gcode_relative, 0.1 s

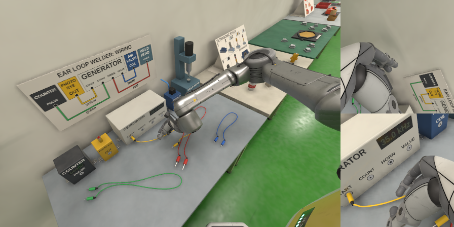R 649 -106 90, 38 64 -67, 61 -72 -34, 10, tips 17 32 123, 18 70 124, 7 47 80, -11 43 71. L 534 385 475, 62 -77 -13, -66 -61 44, 104, tips 9 10 133, 25 -112 135, 6 -113 135, -11 -113 131. Base. Camera 248 144 704, 54 -45 -71, -70 -71 -7

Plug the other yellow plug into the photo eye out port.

T1 G91 G1 X-6.4 Y-9.4 Z-2.1 A-0.7 B-1.3 C3.5 S10.3
